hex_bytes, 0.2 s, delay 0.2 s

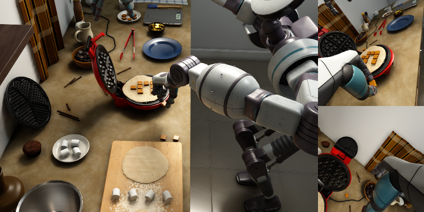R -183 686 1296, 0 100 0, -100 0 -9, 119, tips 21 -14 152, 30 130 154, 6 130 155. L 19 903 1018, -2 100 1, 68 2 -73, 7, tips 21 -39 154, 23 -77 155, 9 -54 86. Camera 999, 0 67 74, 100 0 0

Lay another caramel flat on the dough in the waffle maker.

7FE7FF8008008008010008008008008008008008008008007A465C7C87F0801A9EFFF800800800800800800800800800
